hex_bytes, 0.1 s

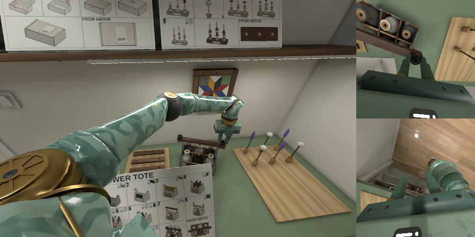R 517 425 -193, 2 100 -1, -73 1 -69, 48. L 229 457 465, 1 100 -1, 100 -1 -5, 26. Base. Head 42 34. Camera 1465, 0 56 83, 100 0 0

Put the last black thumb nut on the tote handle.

8008008008008008008E58008017FB8007FF7E5A15800800800800800
